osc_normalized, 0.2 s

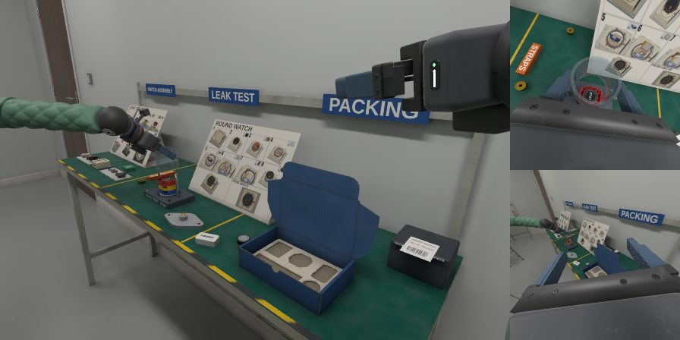R 581 -452 436, 58 81 -11, 81 -56 15, 110. L 762 353 169, 77 1 -63, 1 -100 0, 77. Base. Camera 255 -556 438, 69 65 -31, 69 -73 1

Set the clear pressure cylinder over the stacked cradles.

[-0.001, 0.003, 0.002, 0.000, 0.000, 0.000, -1.00, -0.015, -0.016, -0.101, 0.002, -0.001, -0.014, -0.22, 0.000, 0.000, 0.000]
